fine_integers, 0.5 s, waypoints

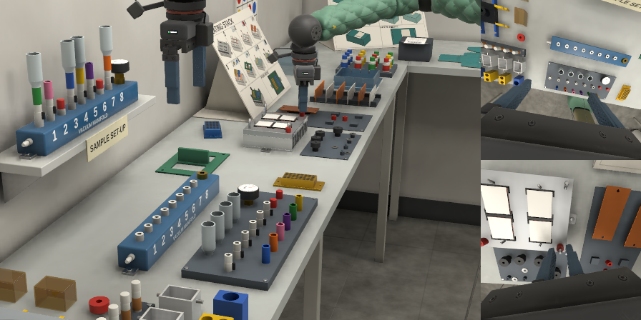R 681 -265 75, 0 0 -100, 31 -95 0, 21. L 693 556 329, 0 0 -100, 0 -100 0, 110. Base. Camera 195 1803 678, 29 -90 -34, -95 -31 0
68077,-26495,7502,30975,4987,-15,2109,69280,55622,32894,31403,-1,-16,11000,0,0,0

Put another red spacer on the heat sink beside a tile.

64169,-32668,9696,31184,3940,38,2609,69222,55588,32938,31412,2,-1,11000,0,-1,0
